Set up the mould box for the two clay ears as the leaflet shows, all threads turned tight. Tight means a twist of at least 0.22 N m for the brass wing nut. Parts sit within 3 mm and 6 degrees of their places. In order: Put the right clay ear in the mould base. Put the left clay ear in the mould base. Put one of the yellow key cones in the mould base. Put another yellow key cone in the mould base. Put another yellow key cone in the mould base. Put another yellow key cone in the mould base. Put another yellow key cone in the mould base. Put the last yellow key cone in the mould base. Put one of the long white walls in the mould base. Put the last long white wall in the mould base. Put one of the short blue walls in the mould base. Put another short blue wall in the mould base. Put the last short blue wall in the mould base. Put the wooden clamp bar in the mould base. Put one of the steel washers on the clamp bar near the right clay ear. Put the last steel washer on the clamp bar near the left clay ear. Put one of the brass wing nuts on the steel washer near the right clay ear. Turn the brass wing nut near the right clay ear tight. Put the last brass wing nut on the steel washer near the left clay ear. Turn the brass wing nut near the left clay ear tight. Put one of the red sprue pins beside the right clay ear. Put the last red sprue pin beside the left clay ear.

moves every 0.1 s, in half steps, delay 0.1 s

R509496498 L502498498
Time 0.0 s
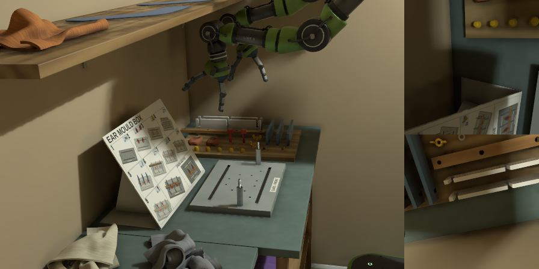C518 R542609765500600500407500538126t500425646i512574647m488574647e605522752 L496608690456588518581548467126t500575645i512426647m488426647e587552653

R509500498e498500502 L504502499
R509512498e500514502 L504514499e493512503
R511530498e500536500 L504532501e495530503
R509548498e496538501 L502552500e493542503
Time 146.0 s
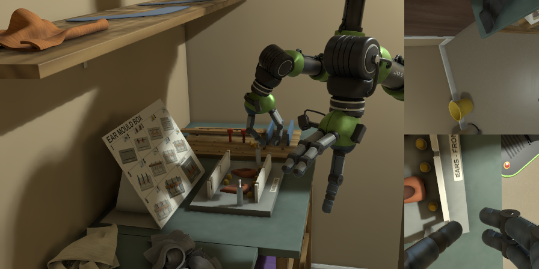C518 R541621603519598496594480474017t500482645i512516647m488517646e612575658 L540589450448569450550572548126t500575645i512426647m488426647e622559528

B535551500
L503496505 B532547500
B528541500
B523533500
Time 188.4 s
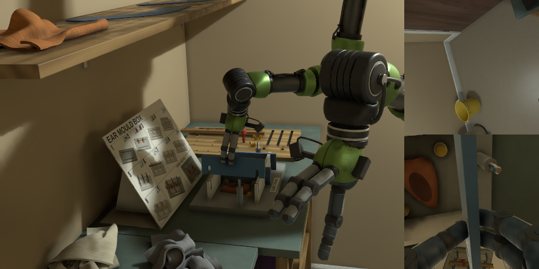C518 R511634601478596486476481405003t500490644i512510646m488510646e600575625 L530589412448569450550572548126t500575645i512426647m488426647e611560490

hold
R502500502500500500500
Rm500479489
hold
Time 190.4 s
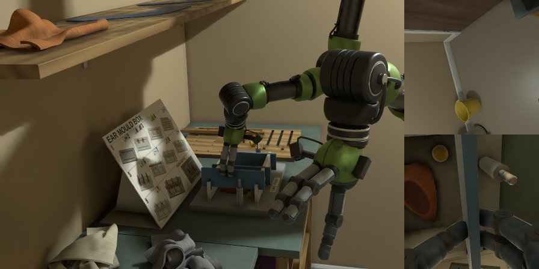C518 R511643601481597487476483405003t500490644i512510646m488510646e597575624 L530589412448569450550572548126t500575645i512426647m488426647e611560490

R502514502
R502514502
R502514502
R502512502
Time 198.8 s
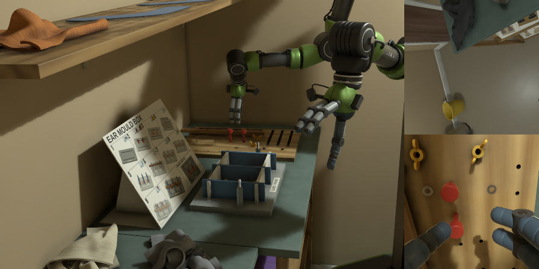C518 R526640728492599491475489404038t500472646i512526646m488527646e613573717 L554589499448569450550572548126t500575645i512426647m488426647e636560576

R474522623506500491500
R477540610505500493500
R480556592505500493500
R488562561
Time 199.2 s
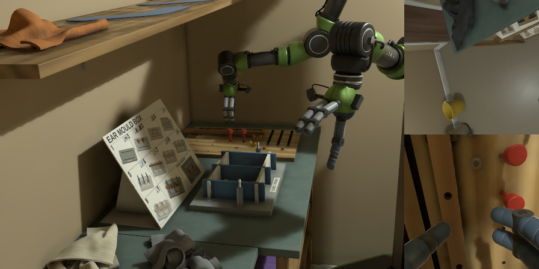C518 R522645748497600494474493404038t500472646i512526646m488527646e604570722 L554589499448569450550572548126t500575645i512426647m488426647e636560576

R494554531
R500536512 L502498500
hold
hold
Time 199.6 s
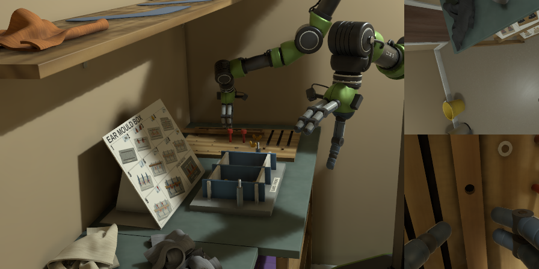C518 R520654754499600495474495404038t500472646i512526646m488527646e596566726 L554589500448569450550572548126t500575645i512426647m488426647e636560576

hold
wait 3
R502498498
hold
hold
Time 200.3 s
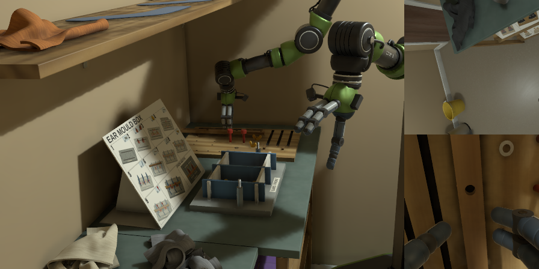C518 R520654754499600495474495404038t500472646i512526646m488527646e596566726 L554589499448569450550572548126t500575645i512426647m488426647e635560576

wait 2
R500504498
R501508496
R501510496
R502510498
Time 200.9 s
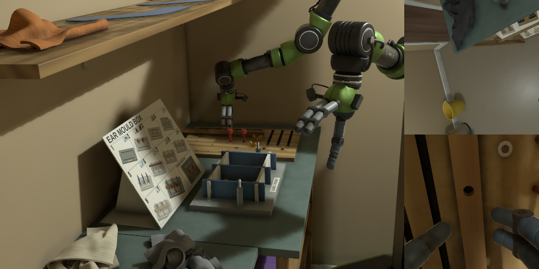C518 R520655753499600495474495404038t500472646i512526646m488527646e596566725 L554589499448569450550572548126t500575645i512426647m488426647e635560576

R502510500
R502510500
R502510500
R502510500
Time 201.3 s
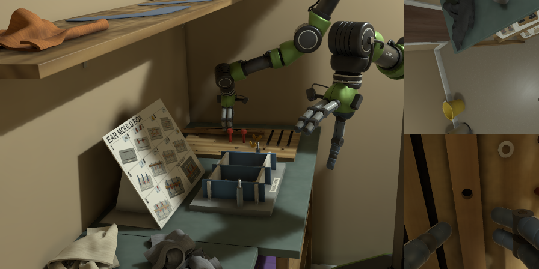C518 R520657753499600495474495404038t500472646i512526646m488527646e595565725 L554589499448569450550572548126t500575645i512426647m488426647e635560576

R502512500
R502512500
R502512500
R502510500
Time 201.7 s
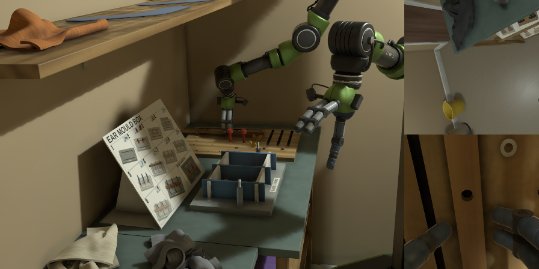C518 R520659753499600495474495404038t500472646i512526646m488527646e593564726 L554589499448569450550572548126t500575645i512426647m488426647e635560576

R502508500
hold
hold
hold
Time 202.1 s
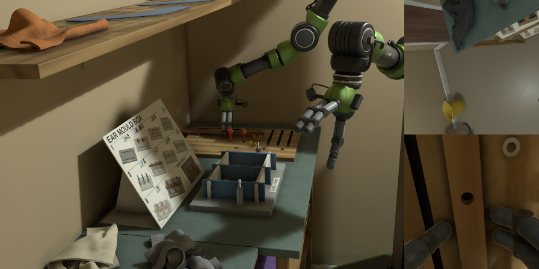C518 R520660753499600495474495404038t500472646i512526646m488527646e592564726 L554589499448569450550572548126t500575645i512426647m488426647e635560576

Rt500503500i500498501m500498501
Rt500506500i500496501m500496501
Ri500496500m500495500
Rt500506500i500494500m500494500
Rt500506500i500494500m500494500
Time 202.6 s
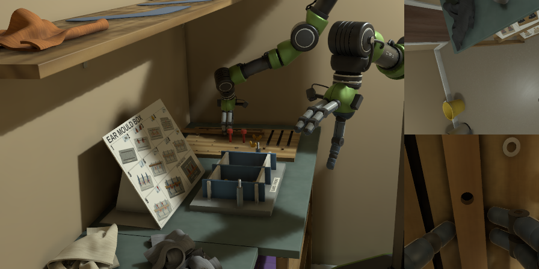C518 R520661753499600495474495404031t500477646i512524647m488524647e592564726 L554589499448569450550572548126t500575645i512426647m488426647e635560576

Rt500506500i500495500m500495500
Rt500501500i500499500m500494500
Rt500509496i500493497m500493497
Rt500519491i500485494m500486494
Rt500528486i500478491m500479491
Rm500479491
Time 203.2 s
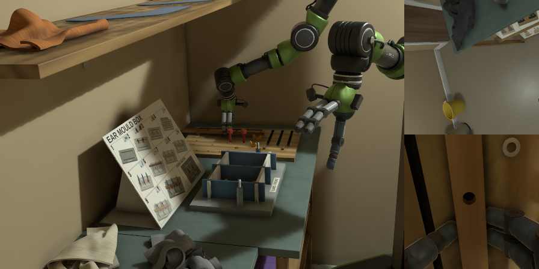C518 R520661753499600495474495404021t500481645i512519646m488519647e592564726 L554589499448569450550572548126t500575645i512426647m488426647e635560576

R502494500
R502488500t500525488
R502472500
R502454498
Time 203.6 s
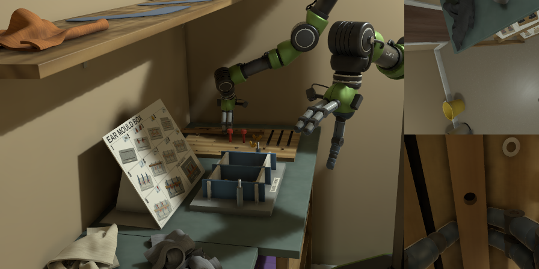C518 R520660753499600495474495404020t500482644i512519646m488519646e592564726 L554589499448569450550572548126t500575645i512426647m488426647e635560576

R503424493500496500500
R506398481498492500500
R506382460500484500500
R508382436500476500500
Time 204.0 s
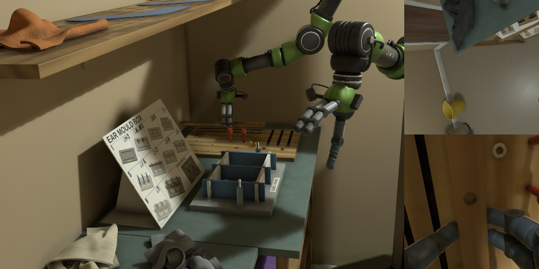C518 R520652752499600495475495403020t500482645i512519646m488519646e598567724 L554589499448569450550572548126t500575645i512426647m488426647e635560576

R511398411500466500500
R513420390498458500500
R515446379498454500500
R515466372500452498500
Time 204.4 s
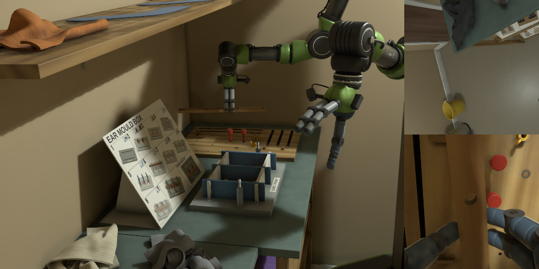C518 R521632739499600495492495400020t500482645i512519646m488519646e607571720 L554589499448569450550572548126t500575645i512426647m488426647e635560576

R515480372500452500500
R515490370500450500500
R515496370498450500500
R515498370498450500500
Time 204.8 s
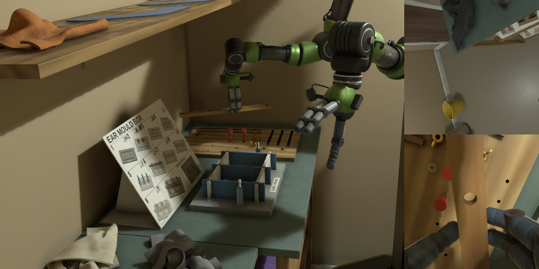C518 R523628717501600495520495402020t500482644i512519646m488519646e612573714 L554589499448569450550572548126t500575645i512426647m488426647e635560576

R515500372498452500500
R515498372498452500500
R515498372498452500500
R515498372498450500500
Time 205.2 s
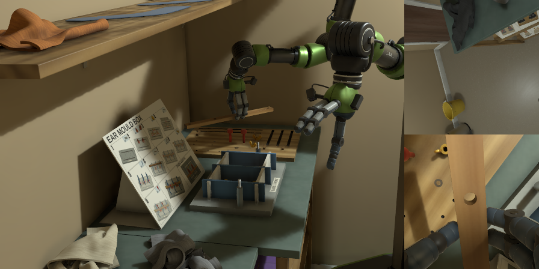C518 R526628696503600496546495412020t500482644i512519646m488519646e615573710 L554589499448569450550572548126t500575645i512426647m488426647e635560576

R515500372498450502500
R515500372498450500500
R515500372498450500500
R515500372498452500500
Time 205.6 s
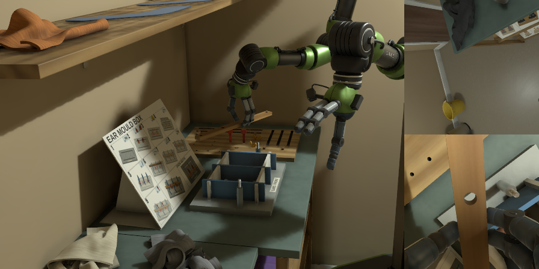C518 R528628674504600497570495428020t500482644i512519646m488519646e614572705 L554589499448569450550572548126t500575645i512426647m488426647e635560576

R515504372498452502500
R515508372498452502500
R514520376498452500500
R515532383498454500500
